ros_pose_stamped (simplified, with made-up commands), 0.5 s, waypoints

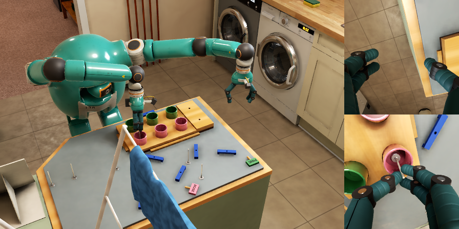R 490 69 111, 20 -13 -97, 94 -24 23, 0, tips 0 -7 145, 12 7 147, -12 3 147. L 565 527 152, 1 -1 -100, -33 -94 1, 70, tips 0 44 145, 12 -43 146, -12 -43 146. Base. Camera 1627 -313 1120, -71 34 -62, 45 89 -2
right_pose: {position: {x: 0.4897, y: 0.0693, z: 0.1114}, orientation: {x: 0.785, y: 0.607, z: 0.042, w: 0.113}}
right_gripper: {position: 0.0000}
right_thumb: {thumb_x: 0.0000, thumb_y: -0.0067, thumb_z: 0.1454}
right_index: {index_x: 0.0115, index_y: 0.0070, index_z: 0.1466}
right_middle: {middle_x: -0.0115, middle_y: 0.0035, middle_z: 0.1466}
left_pose: {position: {x: 0.5654, y: 0.5272, z: 0.1517}, orientation: {x: 0.986, y: -0.167, z: 0.005, w: 0.005}}
left_gripper: {position: 0.0696}
left_thumb: {thumb_x: 0.0000, thumb_y: 0.0441, thumb_z: 0.1453}
left_index: {index_x: 0.0115, index_y: -0.0427, index_z: 0.1462}
left_middle: {middle_x: -0.0115, middle_y: -0.0426, middle_z: 0.1463}
base: {forward: 0.0000, left: 0.0000, turn_left: 0.000}

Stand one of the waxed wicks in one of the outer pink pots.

right_pose: {position: {x: 0.4928, y: 0.0714, z: 0.1072}, orientation: {x: 0.784, y: 0.610, z: 0.020, w: 0.112}}
right_thumb: {thumb_x: 0.0000, thumb_y: -0.0048, thumb_z: 0.1446}
right_index: {index_x: 0.0115, index_y: 0.0052, index_z: 0.1460}
right_middle: {middle_x: -0.0115, middle_y: 0.0019, middle_z: 0.1460}
left_pose: {position: {x: 0.5653, y: 0.5271, z: 0.1517}, orientation: {x: 0.986, y: -0.167, z: 0.005, w: 0.005}}
left_gripper: {position: 0.0701}
left_thumb: {thumb_x: 0.0000, thumb_y: 0.0435, thumb_z: 0.1453}
left_index: {index_x: 0.0115, index_y: -0.0425, index_z: 0.1462}
left_middle: {middle_x: -0.0115, middle_y: -0.0429, middle_z: 0.1464}
base: {forward: -0.0001, left: -0.0002, turn_left: 0.000}
